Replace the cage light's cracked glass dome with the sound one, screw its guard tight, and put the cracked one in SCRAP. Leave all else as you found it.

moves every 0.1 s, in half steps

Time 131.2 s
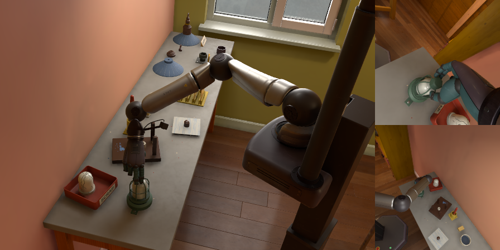C537 R471748494499600500515500401040t515519624i524574625m507575625r490540565l479539559e542660548

R505498496499364498500r500500501
R503498498502362499500
R503498498502362499500
R503496498502364499500
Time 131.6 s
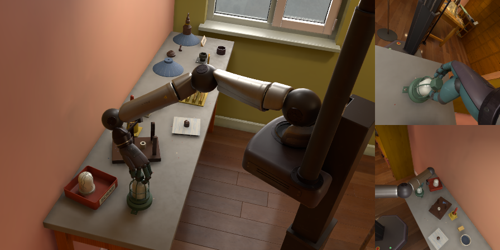C537 R471748494499600499584500445040t515519624i524574625m507575625r490540566l479539559e526663532

R503496498502364499500
R502496499503364500500
R502496499503362500500
R502496499503362500500
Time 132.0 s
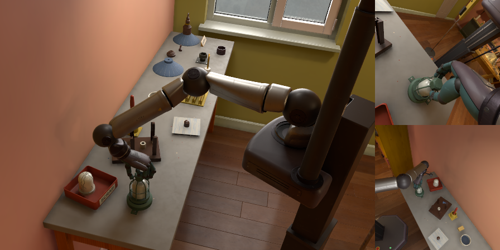C537 R471748494500600499597500525040t515519624i524574625m507575625r490540566l479539559e517659519

R502496499503364500500
R502496499503364500500
R502496499501364502500
R503498500500364500500
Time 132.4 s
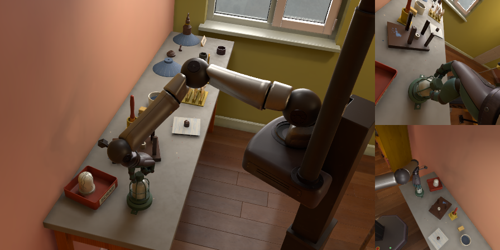C537 R471748494500600500546500589040t515519624i524574625m507575625r490540566l479539559e516650516

R503498500500364500500
R503498500500366500500
R504498499501366502500e532442541
R504498499501366502500
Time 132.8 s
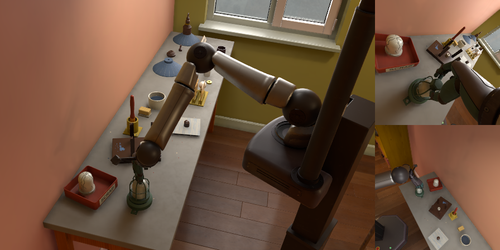C537 R470748494500600500466500594040t515519624i524574625m507575625r490540566l479539559e520638521

R504498499500366500500
R504498499500366500500
R504498499498366501500e560458563
R504498499498364501500
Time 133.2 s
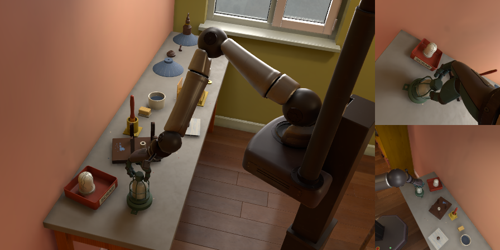C537 R471748494501600500408500538040t515519624i524574625m507575625r490540566l479539559e528629530

R503496500498364501500
R503496500498366501500
R501496502498366501500
R502498503498366501500
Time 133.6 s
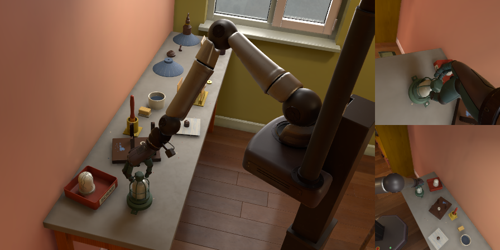C537 R471748493500600500410500457040t515519624i524574625m507575625r490540566l479539559e536625538

R502498506498366501500e505536521
R502500506498366501500
R501498504498372501500
R500498503500380500500
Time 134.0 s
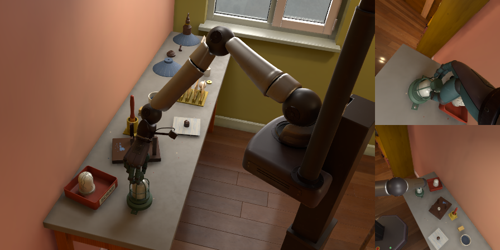C537 R471748493499600500469500405040t515519624i524574625m507575625r490540566l479539559e536631540

R499496506499402498500t500505500i500495500m500495500
R498496501499428498500
R500496500499456498500i500495500m500495500
R503498500500478500500t500504500i500495500m500494500
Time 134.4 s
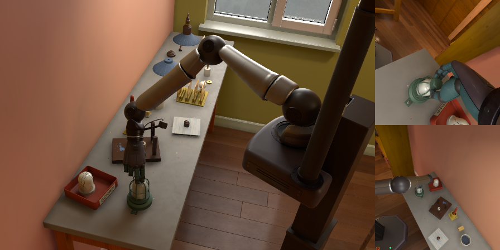C537 R471748494500600500511500401031t515524624i524569625m507570625r490540566l479539559e530638535

Ri500495500m500495500
Rt500499500i500495500m500494500
Rt500501500i500499500m500498499
Rt500510498i499496499m499495498r500500499l500500499
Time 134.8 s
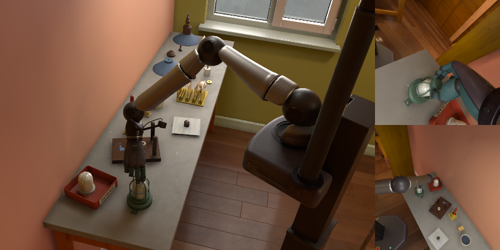C537 R471748494500600500513500401028t516523625i524566626m507567626r490540566l479539559e529639535

R501500502500508500500t501524493i498491497m499490495r500500497l500500498
R501498502500524500500t503535487i497484495m499483493l500500497
R500498500500554500500t504537484i497482493m499481491r500500497
R500498500500590500500t504537484i497481493m499480491r500500497l501501497e537458528
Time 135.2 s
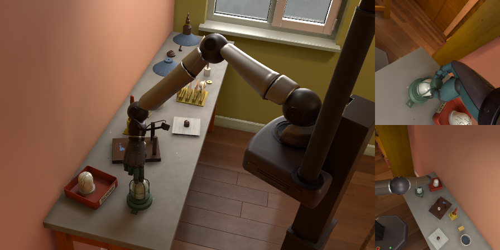C537 R471748494500600500499500400024t516527624i524565625m506566625r490540563l479539557e531637537

R500498500501616502500r500500497
R500498500501632502500r500500497l501501498
R500498500501636502500t502537484r500500497l500500498
R498498501498636501500
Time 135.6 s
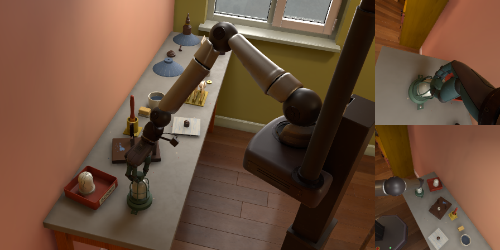C537 R471748493500600500424500435023t516527624i523565625m505565625r490540559l479540553e538628540

R498498501500636500500r500501497l500500498e492478481
R500498503501636502500
R501498502503636500500
R502498503503636500500m500482492r499501499l500501499
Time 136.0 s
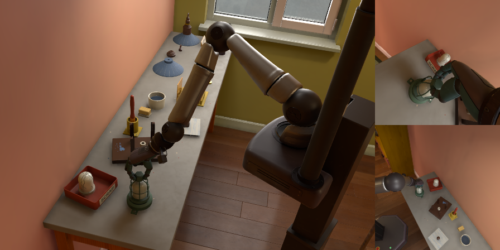C537 R471748493500600499401500513023t516527624i523564625m505565625r490541557l479540552e534626536

R502498503502636499500e440528440
R502498503502636499500
R502498503502636499500t502537484r500502499l500501500e444552442
R504498502502636499500
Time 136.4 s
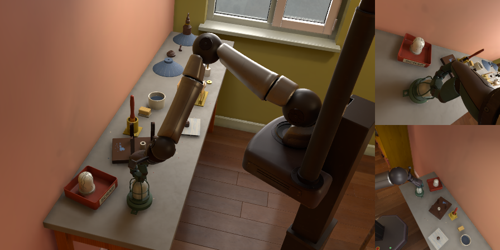C537 R470748494500600499443501582023t516526624i523564625m506565625r490542556l478541551e524632526

R504498502502636499500
R504498502502636499500
R506498501502636499500e470568462
R506498501500636500500
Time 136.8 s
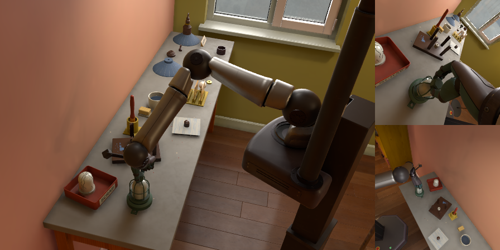C537 R470748494500600500512500599023t516526624i523564625m506565625r490543556l478542551e517643518

R506498501500632500500
R504498499499626498500
R504498499499616498500
R504498499499606498500
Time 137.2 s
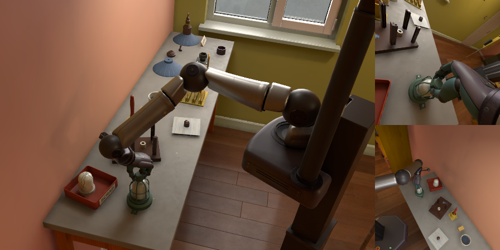C537 R471748494500600500583500556023t515526624i523564625m506566625r490543556l478542551e516653516

R504500499500600500500
R503500498500596500500
R503498498500594500500
R503498498498592501500
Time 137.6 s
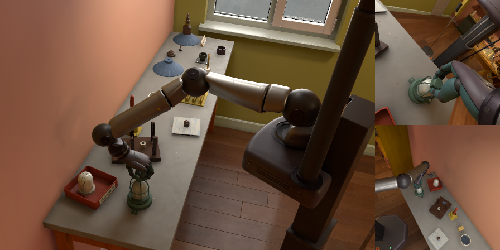C537 R471748494500600501600500500023t515527624i523564625m506566625r490543556l478542551e517659518

R503498498498592501500t502537484
R503498498498590501500
R502498499498590501500
R500498497498590501500
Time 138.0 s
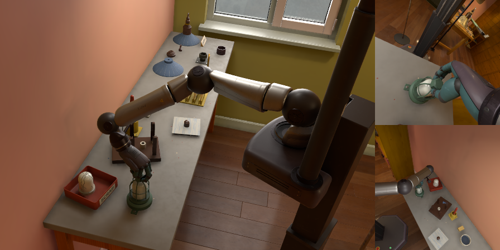C537 R471748494501600501586500448023t512527624i523564625m506566625r490543556l478542551e522662527

R500498497498588501500
R499498496500588503500
R497498492500584503500t512537484i498485494m498479491
R495498494500582503500
